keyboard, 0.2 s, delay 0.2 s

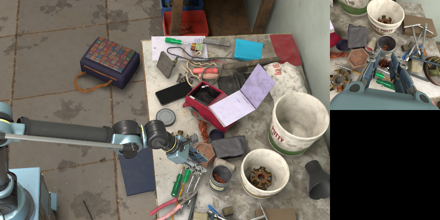R 200 1600 752, 67 74 -8, -13 0 -99, 32. Camera 1748, 4 85 52, 100 -4 0

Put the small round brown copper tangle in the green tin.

> d1 r1 x17
